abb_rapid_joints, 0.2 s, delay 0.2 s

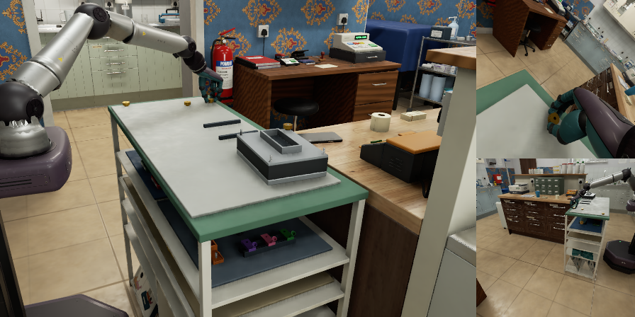R joints -51 61 -31 51 22 37 10, 655 447 884, 0 0 -100, 94 35 0, 14, tips 15 32 124, 26 60 125, 5 63 124, -10 40 60, -21 40 54. Torso joints 609. Base. Camera 236 -1030 1294, 32 86 -40, 94 -34 2
MoveAbsJ [-51.4,61.4,-31.2,51.0,22.1,36.7,10.0], vmax, fine, tool0;
g_MoveTo 14.4;
Set_thumb [15.2,32.2,123.6];
Set_index [25.8,60.4,125.2];
Set_middle [5.1,62.8,124.5];
Set_ring [-9.7,40.2,59.6];
Set_little [-20.9,40.2,54.4];
Set_torso [609.3];
Set_base [0.0,0.0,0.0];

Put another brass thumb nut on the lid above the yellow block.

MoveAbsJ [-51.4,58.8,-31.8,49.6,21.3,40.5,10.2], vmax, fine, tool0;
g_MoveTo 0.4;
Set_thumb [17.1,55.6,114.1];
Set_index [21.4,46.9,120.3];
Set_middle [6.0,50.9,119.5];
Set_ring [-10.1,41.5,56.4];
Set_little [-21.1,41.2,51.1];
Set_base [-0.1,0.0,0.0];
